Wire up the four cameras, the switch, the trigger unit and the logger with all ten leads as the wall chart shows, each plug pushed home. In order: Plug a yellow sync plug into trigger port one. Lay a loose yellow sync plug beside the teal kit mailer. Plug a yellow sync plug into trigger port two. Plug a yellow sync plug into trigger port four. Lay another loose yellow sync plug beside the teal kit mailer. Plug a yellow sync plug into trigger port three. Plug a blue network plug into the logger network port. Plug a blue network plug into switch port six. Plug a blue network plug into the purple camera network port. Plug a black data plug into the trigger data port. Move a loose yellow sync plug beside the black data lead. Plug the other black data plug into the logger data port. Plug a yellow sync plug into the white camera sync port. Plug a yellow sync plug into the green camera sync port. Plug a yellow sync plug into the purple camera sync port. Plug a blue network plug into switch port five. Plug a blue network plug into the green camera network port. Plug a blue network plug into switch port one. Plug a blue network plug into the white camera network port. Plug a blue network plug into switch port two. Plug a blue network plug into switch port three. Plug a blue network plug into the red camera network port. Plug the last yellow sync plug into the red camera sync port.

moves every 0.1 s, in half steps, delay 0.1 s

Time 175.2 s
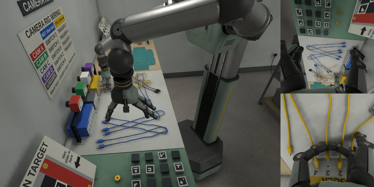C538 R426693531502600508504508400000t500490629i523578645m500507631r477580644e484583550 L483616362500600500400500494126t500576645i523398629m500426647r477398629e556524367

R492496503502498502500
R490494503
R488494503
R488496503
R490496503
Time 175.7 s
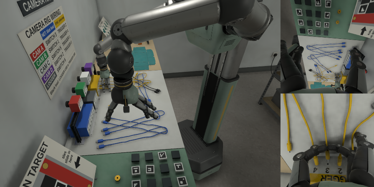C538 R424693531501600508506508401000t500490629i523578645m500507631r477581644e484583546 L483616362500600500400500494126t500576645i523398629m500426647r477398629e556524367

R492494503
R504498501500500500500
hold
hold
hold
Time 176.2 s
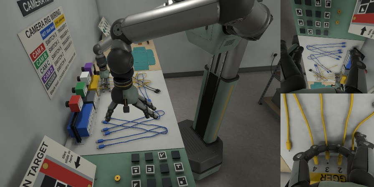C538 R423693531502600509507508401000t500490629i523578645m500507631r477581644e484584545 L483616362500600500400500494126t500576645i523398629m500426647r477398629e556524368

hold
hold
R506498501496502500500
R508498503492502501500
R508500503490502499500
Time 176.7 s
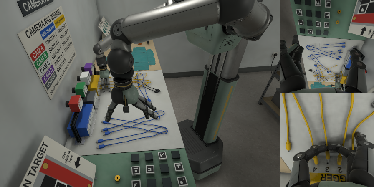C538 R424693531501600506507506400000t500490629i523578645m500507631r477581644e484583546 L483616362500600500400500494126t500576645i523398629m500426647r477398629e556524367

R508500503490500499500
R510498503490500499500
R510498503490500499500
R510498503490500499500
R508498503490500499500
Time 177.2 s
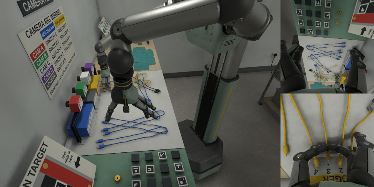C538 R425693531502600498507498400000t500490629i523578645m500507631r477580644e485583553 L483616362500600500400500494126t500576645i523398629m500426647r477398629e556524367

R508498501490500499500
R508498501490500501500
R508498501
hold
Rm500492495
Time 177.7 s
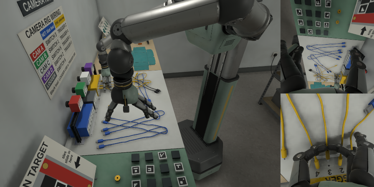C538 R426693532502600491507490401000t500490629i523578645m500507631r477579645e486583559 L483616363500600500400500494126t500576645i523398629m500426647r477398629e556524367

Rt500503498i500501499m500495497r500500499
Ri500505498r500504498
Ri500507497m500496497r500506497
Ri500507496r500507497
Ri500505497
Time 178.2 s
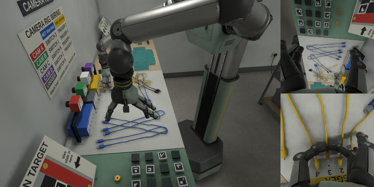C538 R426693532502600491507490401000t500490629i523583643m500507631r477583642e486583559 L483616363500600500400500494126t500576645i523398629m500426647r477398629e556524367

Rr500504498
hold
R504500500
R506500499
hold
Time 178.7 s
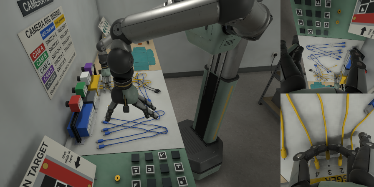C538 R426693532502600490507490401000t500490629i523587641m500507631r477588640e486583559 L483616363500600500400500494126t500576645i523398629m500426647r477398629e556524367

hold
hold
hold
hold
hold
hold
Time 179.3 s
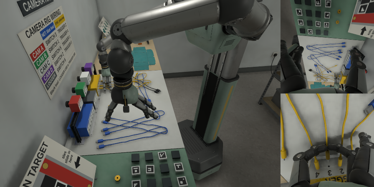C538 R427693532502600490507490401000t500490629i523587640m500507631r477588640e486583559 L483616363500600500400500494126t500576645i523398629m500426647r477398629e556524367

hold
R502498500
R496498500498498498500
R492496501
R490496499i500501499m500495497
